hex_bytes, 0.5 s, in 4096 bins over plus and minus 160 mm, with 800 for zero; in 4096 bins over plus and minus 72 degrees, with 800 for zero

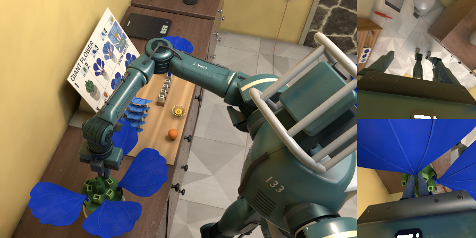R -170 1024 616, -2 100 1, 97 2 -22, 11. L 13 944 220, 0 100 0, -21 0 98, 110. Base. Camera 1242, 4 78 63, 100 -5 0

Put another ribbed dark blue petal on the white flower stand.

7FE804864800800800C2E800800800800800800000800800800
